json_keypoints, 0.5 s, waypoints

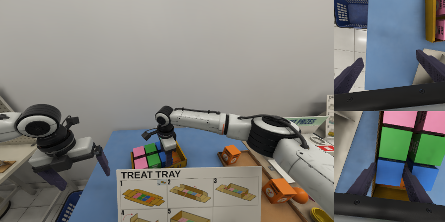R 501 6 876, 0 0 -100, 94 35 0, 64. L 362 286 962, 0 0 -100, 34 -94 0, 128. Base. Camera 159 0 1376, 84 0 -54, 0 -100 0
{"right": {"points": [501.5, 6.4, 996.3, 462.2, -8.4, 876.4, 540.7, 20.5, 876.3]}, "left": {"points": [361.5, 286.4, 1082.3, 386.7, 216.7, 962.5, 336.7, 355.6, 962.1]}, "base": [0.0, 0.0, 0.000]}

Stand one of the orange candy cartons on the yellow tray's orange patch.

{"right": {"points": [504.3, -21.8, 1065.1, 458.9, -38.9, 945.2, 549.5, -5.5, 945.0]}, "base": [0.0, 0.0, -0.001]}
